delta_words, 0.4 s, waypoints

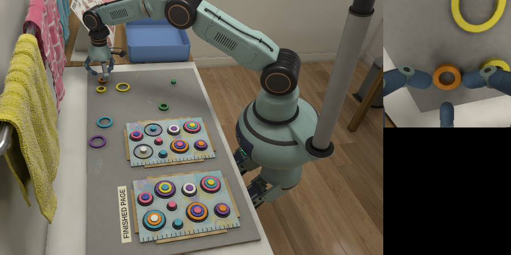R -295 800 1132, -1 100 0, -55 -1 -83, 41, tips 0 -28 133, 25 14 133, -25 14 133. Base. Camera 839, 6 68 73, 100 -9 0

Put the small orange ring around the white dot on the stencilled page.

R down 21 close 1t500500500i499500500m500500500 B500500500
